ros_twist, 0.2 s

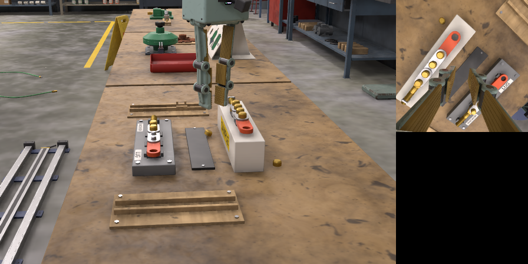R 904 7 1002, -2 0 -100, -85 -53 1, 31. Camera 785 -1058 1303, 8 94 -34, 100 -8 0

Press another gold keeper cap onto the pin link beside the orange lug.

twist: {linear: {x: 0.241, y: -0.119, z: 0.035}, angular: {x: 0.03, y: 0.00, z: 1.10}}
gripper: {position: 0.031}
